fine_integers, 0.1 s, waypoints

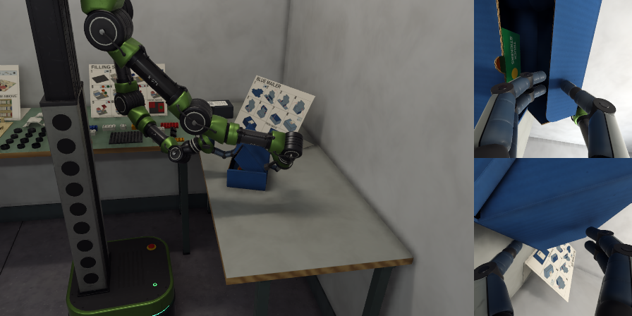R 626 -189 922, -25 92 -30, -42 18 89, 96, tips 0 -57 146, 12 57 147, -12 57 147. L 517 -130 940, 96 -27 -10, 9 -4 100, 21, tips 0 20 145, 12 -19 147, -12 -18 146. Base. Camera 145 -1480 1613, 24 85 -46, 97 -25 4
62594,-18886,92220,-7741,23602,18206,9611,0,-5662,14564,1151,5655,14669,-1151,5662,14686,51650,-12981,94019,14125,10615,9755,2094,0,1981,14484,1151,-1894,14662,-1151,-1753,14621,0,0,0

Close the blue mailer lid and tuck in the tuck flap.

62414,-18770,92257,-8115,23822,18090,8164,0,-4965,14724,1152,5611,14654,-1151,5617,14672,51643,-12948,93746,15170,10972,9136,2962,0,2620,14548,1151,-2420,14618,-1152,-2405,14652,17,-25,1
